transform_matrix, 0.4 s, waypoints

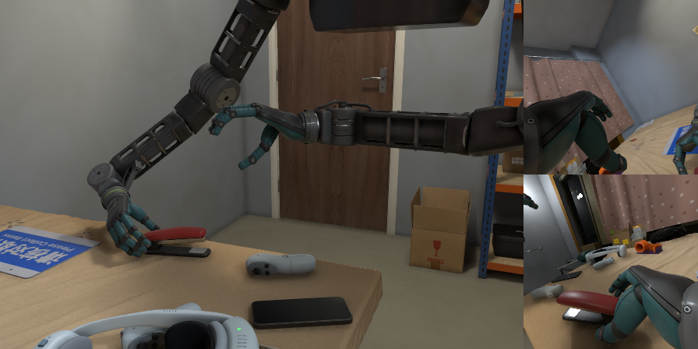R 352 -376 29, -26 74 -62, 88 44 15, 67, tips 15 6 124, 21 88 125, 4 88 125, -13 86 122. L 304 -182 246, 60 -54 -59, -49 33 -81, 75, tips 15 -2 124, 21 -91 125, 4 -92 125, -12 -92 121. Base. Camera 946 387 404, -77 -59 -24, -61 80 -2
right matrix: -0.387 0.884 -0.264 0.352 0.504 0.442 0.742 -0.376 0.772 0.154 -0.617 0.029; gripper: 0.067; thumb: 0.015 0.006 0.124; index: 0.021 0.088 0.125; middle: 0.004 0.088 0.125; ring: -0.013 0.086 0.122
left matrix: -0.634 -0.486 0.602 0.304 -0.771 0.333 -0.543 -0.182 0.064 -0.808 -0.585 0.246; gripper: 0.075; thumb: 0.015 -0.002 0.124; index: 0.021 -0.091 0.125; middle: 0.004 -0.092 0.125; ring: -0.012 -0.092 0.121
base: 0.000 0.000 0.000

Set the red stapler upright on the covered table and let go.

right matrix: -0.387 0.884 -0.264 0.360 0.504 0.442 0.742 -0.391 0.772 0.154 -0.617 0.060; thumb: 0.015 0.005 0.125; index: 0.021 0.088 0.126; ring: -0.013 0.088 0.122
left matrix: -0.634 -0.486 0.602 0.304 -0.771 0.333 -0.544 -0.182 0.064 -0.808 -0.585 0.246
